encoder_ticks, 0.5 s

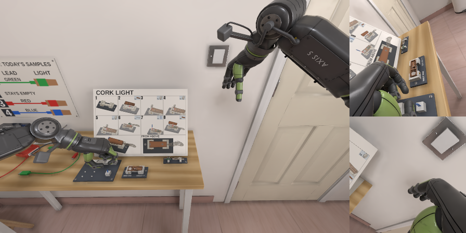R joints 111 38 -70 83 -104 98 -138, 550 -203 1109, 0 0 -100, 100 0 0, 96, tips 15 -12 123, 21 106 124, 4 106 125, -13 107 122, -28 104 102. L joints 98 68 -102 98 129 -57 -53, 459 248 850, -2 -14 -99, -32 94 -12, 4, tips 18 -33 106, 18 -61 108, 6 -44 74, -10 -40 66, -21 -39 59. Torso joints 282. Base. Camera 112 0 1274, 86 -2 -52, -2 -100 0
3308,2480,1249,2995,867,3162,479,96,15,-12,123,21,106,124,4,106,125,-13,107,122,-28,104,102,3161,2817,891,3162,3512,1404,1444,4,18,-33,106,18,-61,108,6,-44,74,-10,-40,66,-21,-39,59,282,0,0,2048

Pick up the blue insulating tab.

3309,2481,1249,2997,867,3162,480,96,15,-12,123,21,106,124,4,106,125,-13,107,122,-28,104,102,3117,2784,927,3096,3565,1318,1256,4,18,-33,106,18,-61,108,6,-43,74,-10,-41,66,-21,-39,59,282,0,0,2048
